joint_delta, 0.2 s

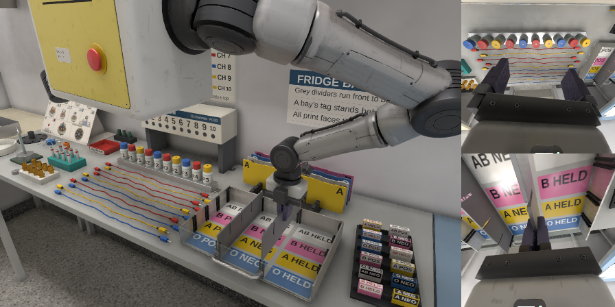R joints 61 50 -122 123 39 -62 -92, 265 -228 125, 0 0 -100, 9 -100 0, 4. L joints 10 56 -14 122 61 -102 32, 393 369 310, 6 -6 -100, -6 -100 5, 94. Torso joints 607. Base. Camera -354 -528 609, 72 56 -41, 61 -79 -1

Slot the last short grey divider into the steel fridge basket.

R491494500485494508500496 B500500500
